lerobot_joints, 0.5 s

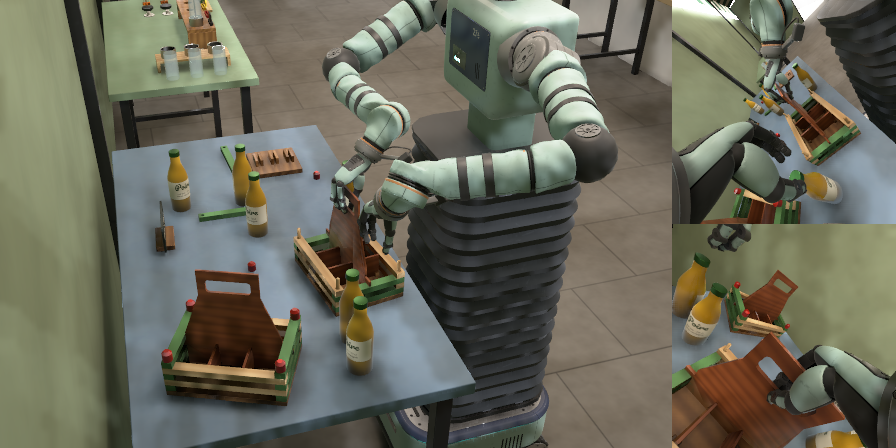R joints 67 8 -79 95 56 -104 121, 395 128 190, 7 3 -100, 98 20 8, 1, tips 15 31 105, 19 45 106, 6 44 106. L joints 31 83 -40 100 137 -69 -45, 402 349 243, 0 0 -100, -27 96 0, 34, tips 13 -16 105, 18 -62 106, 4 -63 106. Torso joints 377. Base. Camera 802 1418 1019, -24 -81 -54, -96 29 -1
{"right_j1.pos": 67.0, "right_j2.pos": 8.1, "right_j3.pos": -78.8, "right_j4.pos": 94.9, "right_j5.pos": 55.5, "right_j6.pos": -104.4, "right_j7.pos": 121.5, "right_grip.pos": 1, "right_thumb_x.pos": 14.6, "right_thumb_y.pos": 31.0, "right_thumb_z.pos": 104.6, "right_index_x.pos": 18.6, "right_index_y.pos": 45.1, "right_index_z.pos": 106.0, "right_middle_x.pos": 6.3, "right_middle_y.pos": 44.3, "right_middle_z.pos": 106.3, "left_j1.pos": 30.9, "left_j2.pos": 83.4, "left_j3.pos": -39.6, "left_j4.pos": 100.2, "left_j5.pos": 136.7, "left_j6.pos": -69.3, "left_j7.pos": -44.7, "left_grip.pos": 42, "left_thumb_x.pos": 12.5, "left_thumb_y.pos": -15.9, "left_thumb_z.pos": 104.6, "left_index_x.pos": 17.6, "left_index_y.pos": -62.2, "left_index_z.pos": 105.5, "left_middle_x.pos": 3.8, "left_middle_y.pos": -62.8, "left_middle_z.pos": 105.7, "t1.pos": 376.9, "forward.pos": 0.0, "left.pos": 0.0, "turn_left.pos": 0.0}

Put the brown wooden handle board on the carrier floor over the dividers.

{"right_j1.pos": 67.0, "right_j2.pos": 8.0, "right_j3.pos": -78.8, "right_j4.pos": 94.9, "right_j5.pos": 55.6, "right_j6.pos": -104.5, "right_j7.pos": 121.5, "right_grip.pos": 24, "right_thumb_x.pos": 13.5, "right_thumb_y.pos": 21.1, "right_thumb_z.pos": 104.2, "right_index_x.pos": 18.7, "right_index_y.pos": 55.7, "right_index_z.pos": 105.4, "right_middle_x.pos": 5.2, "right_middle_y.pos": 54.9, "right_middle_z.pos": 105.7, "left_j1.pos": 30.9, "left_j2.pos": 83.4, "left_j3.pos": -39.6, "left_j4.pos": 100.2, "left_j5.pos": 136.7, "left_j6.pos": -69.3, "left_j7.pos": -44.7, "left_grip.pos": 43, "left_thumb_x.pos": 12.4, "left_thumb_y.pos": -16.0, "left_thumb_z.pos": 104.6, "left_index_x.pos": 17.6, "left_index_y.pos": -62.1, "left_index_z.pos": 105.5, "left_middle_x.pos": 3.8, "left_middle_y.pos": -62.9, "left_middle_z.pos": 105.7, "t1.pos": 376.9, "forward.pos": 0.0, "left.pos": 0.0, "turn_left.pos": 0.0}
